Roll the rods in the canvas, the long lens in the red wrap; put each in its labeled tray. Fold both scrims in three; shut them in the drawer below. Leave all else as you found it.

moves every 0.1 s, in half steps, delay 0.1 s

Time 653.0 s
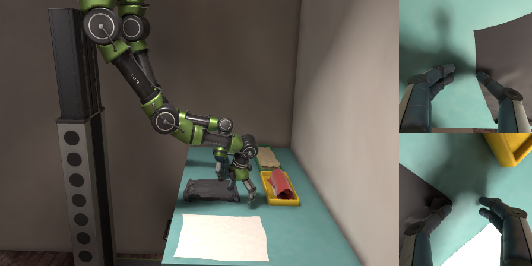C517 R545667567518597484573476436051t500465646i512533646m488533647e468577555 L528668636506599513460514410040t500529646i512472647m488472646e449587656

R502498481
R502498489 Lt500502500
L498502500
hold
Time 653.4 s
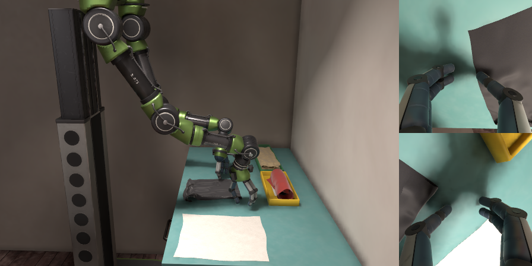C517 R546667565519597484573476436050t500466646i512533646m488533647e468577554 L528668636506599513460514410040t500529645i512472647m488472646e449588656

hold
R497490505 L496504501
R496480511
R496468521
R499462533
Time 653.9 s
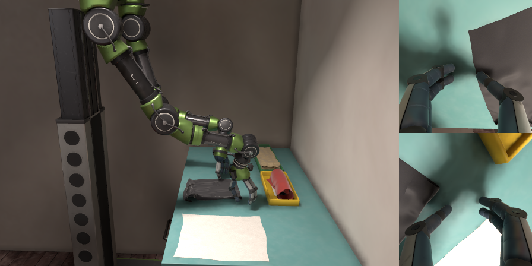C517 R546664566519597484573476436050t500466646i512533646m488533647e467577554 L528668636506599513460514410040t500529645i512472647m488472646e449587656

R499470545 L498502500
R499482555
R499494562 L498504500
R501500561
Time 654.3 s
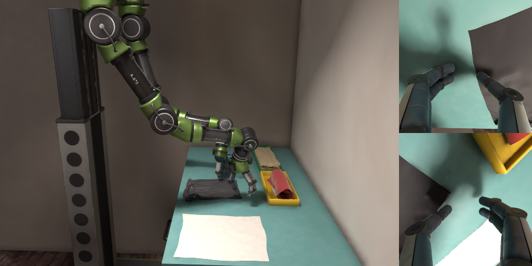C517 R546661575519597484573475436050t500466646i512533646m488533647e466577558 L528668636506599513460514410040t500529645i512472647m488472646e449587656

R501506551
R498510539
R498520527
R498526519 L496502501
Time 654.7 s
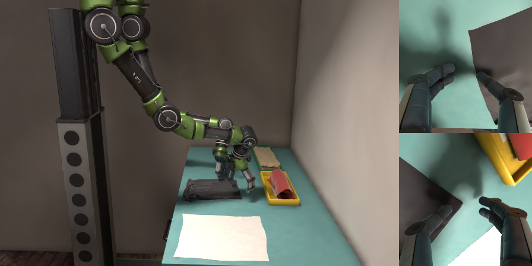C517 R546662582519597484573475436050t500466646i512533646m488533647e469576561 L528668636506599513460514410040t500529645i512472646m488472646e449587656

R498528511
R497522505
R498512502 L498504500
hold
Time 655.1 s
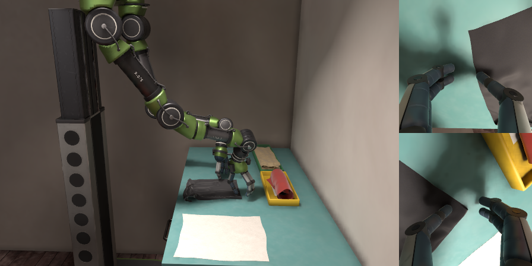C517 R546667584518597484573476436050t500466646i512533646m488533647e471574562 L528668636506599513460514410040t500529645i512472647m488472646e449588656

Lt500503501
L496502501
hold
L496504501
hold
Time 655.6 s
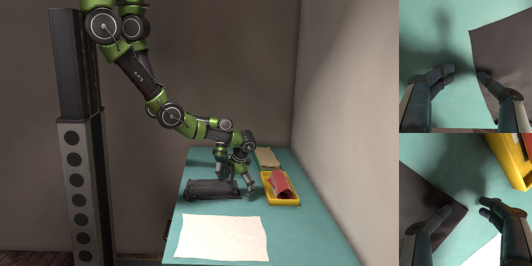C517 R546667584519597484573476436050t500466646i512533646m488533647e471574562 L528668637506599513460514410040t500529645i512472647m488472646e449588656

R498500498
R498502498
hold
R499502496
R498502488 Lt500502501
R498500482t500499499
R495500478
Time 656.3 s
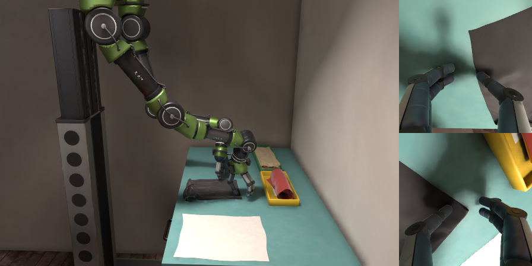C517 R546667583519597484573476436049t500466646i512533646m488533647e471574561 L528668637506599513460514410040t500529645i512472647m488472646e449587656

R497500478
R497498478 L498502500
R497498478
R497498478t500500501 L498504500
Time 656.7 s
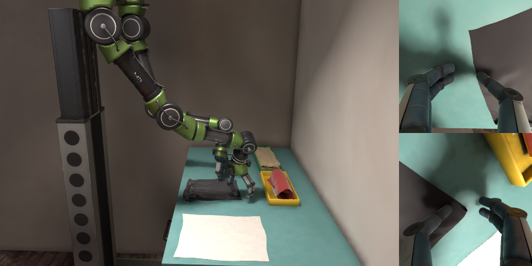C517 R546667579519597484573476436050t500465645i512533646m488533647e470575560 L528668636506599513460514410040t500529646i512472647m488472646e449587656

R497498478
R497500478
R497502478 L496502501
R498500480t500501500
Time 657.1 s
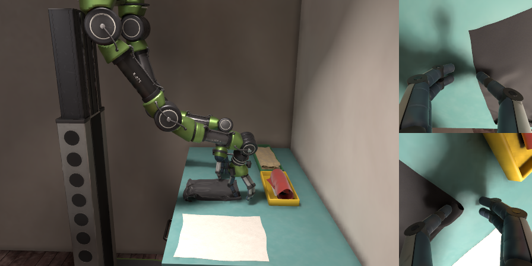C517 R546667576519597484573476436050t500465646i512533646m488533647e469576558 L528668636506599513460514410040t500529646i512472646m488472646e449587656

R498500480
R495500478 L496504501
R495498478
R495498478
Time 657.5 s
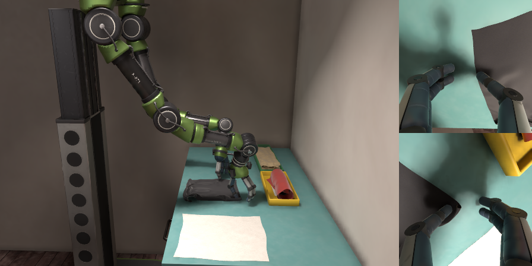C517 R545667572518597484573476436049t500466646i512533646m488533647e468576557 L528668637506599513460514410040t500529646i512472647m488472646e449588656

R497498478
R498500480
R498500480
R498500480
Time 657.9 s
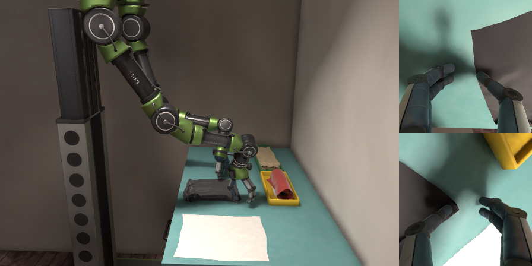C517 R545667569519597484573476436049t500466646i512533646m488533647e467577555 L528668637506599513460514410040t500529646i512472647m488472646e449588656

R497500478
R497500478t500499500
R497498478
R497498478 Lt500502500
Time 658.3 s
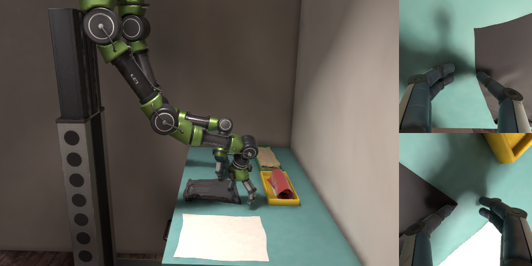C517 R545667565518597484573476436050t500466646i512533646m488533647e467577554 L528668637506599513460514410040t500529646i512472646m488472646e449588656

R498498482
hold
hold
hold
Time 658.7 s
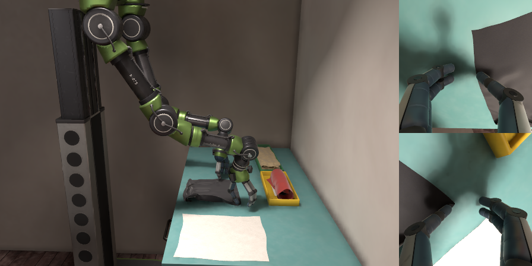C517 R545667563519597484573476436050t500465646i512533646m488533647e466578553 L528668637506599513460514410040t500529645i512472646m488472646e449588656

Rt500501500
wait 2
R499500494
R498500488
R497500484
R497500484
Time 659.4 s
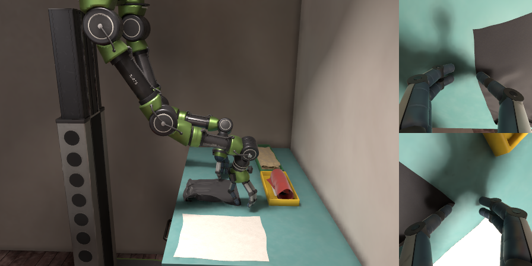C517 R545667561519597484573476436050t500466646i512533646m488533647e466578553 L528668637506599513460514410040t500529645i512472646m488472646e449588656

R497500484
R499500484
L498504500
hold
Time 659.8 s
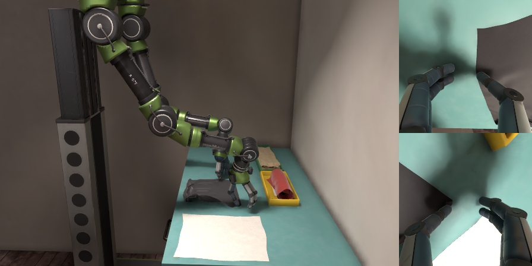C517 R545667559518597484573476436050t500466646i512533646m488533647e466578552 L528668637506599513460514410040t500529645i512472647m488472646e449587656

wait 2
R498498500
Rt500504500i500496500m500496500 L496502501
R497492497i500498500m500497500 L498492500
R498486492t500511498i500492499m500491499 L498482500t500503501
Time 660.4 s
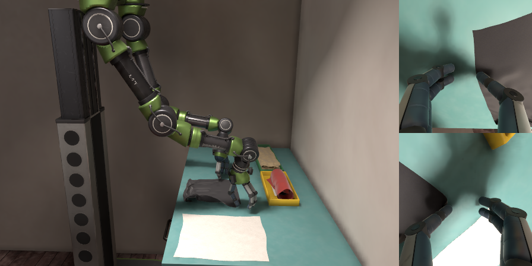C517 R545667559519597484573476436045t500468646i512531646m488530647e466578552 L528668637506599513460514410041t500530645i512472647m488472646e449588656

R498476490t500503500i500498500m500498500 L502472500500506500500t500502501
R496472489500498500500t500510497i500492498m500492498 L502470500500514500500t500499500
R494474493500492502500t500497501i500501501m500501501 L506476499498526502500
R495480497503484503500i500501501 L507484496498534502500
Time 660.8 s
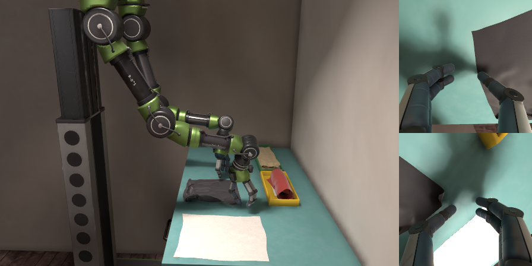C517 R544663557519597485573476437031t500476644i512525645m488524646e464579551 L528664636507599512453514413042t500530646i512472646m488472646e449587656

R493488504503480505500m500504501 L511490494498540502500
R491490508503476505500m500502500 L510494492497542503500t500499500
R486492513504476507500 L510496490497542505500
R483492516504476507500 L510494488497542505500
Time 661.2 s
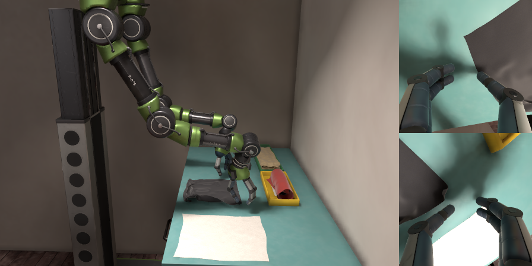C517 R543661558517598489582480446040t500471646i512528647m488528647e465579551 L531663635507599509434512426041t500529646i512472647m488472646e454586655

R481494518504476507500 L510496488498542502500
R480494521504476507500 L511496485498542502500
R480496521503476505500 L510498488498542502500
R480496521503476505500 L510496488497540505500
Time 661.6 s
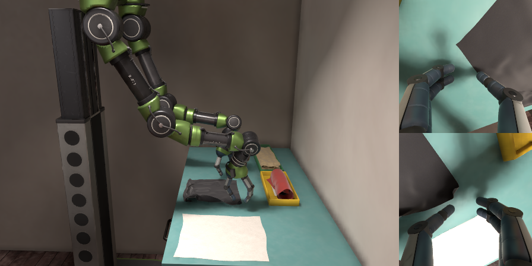C517 R540660561514599493589484458040t500471646i512528647m488528647e465579552 L533662633508599506418510444040t500529646i512472646m488472646e460584654

R481498518504476507500 L508498488497540505500
R484498520502476508500 L510498488497542503500
R484500520502476508500 L507500486499542504500
R484502520502476508500 L506500489499542504500
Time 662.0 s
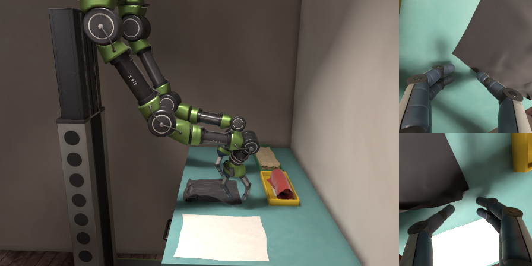C517 R538660565511599496595488471040t500471646i512528647m488528647e465578554 L534662631507600503406507465040t500529646i512472646m488472646e465582652

R481504518502476510500 L504500489499540504500
R484504520502476510500 L504500489499542504500
R484506520502476510500 L503502487499542504500
R486508521502478510500 L504502489499540504500
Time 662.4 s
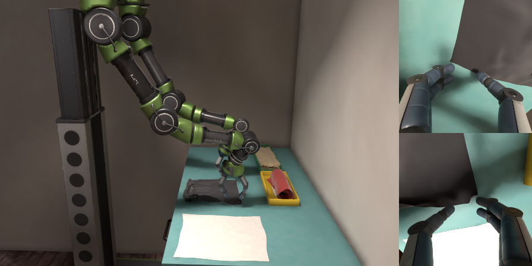C517 R535661568506600499599494484040t500471646i512528647m488528647e467577555 L535663629504600501401504489040t500529646i512472646m488472646e470579649

R487508517502482508500 L502504491501532504500
R488506513501486506500 L503502493501524504500
L499500496500514502500
L500498498
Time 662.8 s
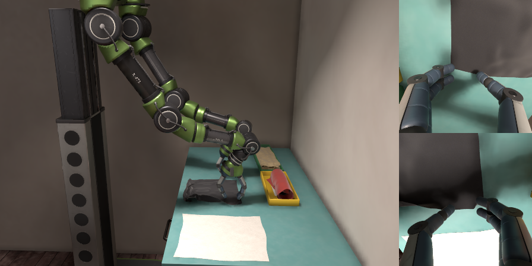C517 R533663571502600500600498493040t500471646i512528647m488528647e469576557 L536664627502600500400502505040t500529646i512472646m488472646e474577647

hold
hold
R498502500 L498502498
R500506502 L497506495
R500512502 L496510491
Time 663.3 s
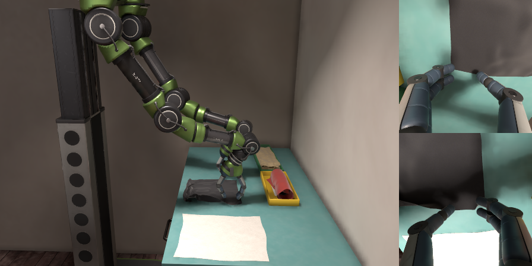C517 R533663571502600500600498494040t500471646i512528647m488528647e470575557 L536664627502600500400502506040t500529646i512472646m488472646e474576647

R500516502 L495514487
R500520502500498500500 L495518485
R500522502 L495520485
R500518502 L497516486
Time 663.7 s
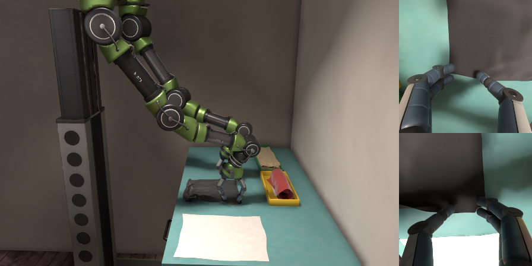C517 R534666571502600500600498494040t500471646i512528647m488528647e473573558 L536667625502600500400502506040t500529646i512472646m488472646e476575645

R498512500 L496510491
L497504495
R498500500
hold
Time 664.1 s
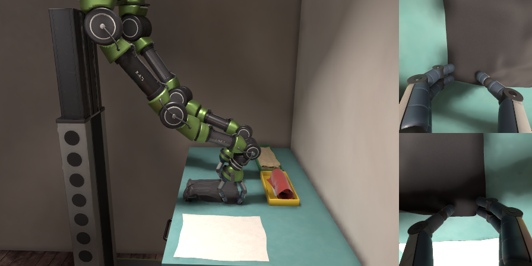C517 R534669571502600500600498494040t500471646i512528647m488528647e474572558 L535669623502600500400502506040t500529646i512472647m488472646e477574644

hold
hold
R498500500 L498500500
R498502498 L498502500
L498504500
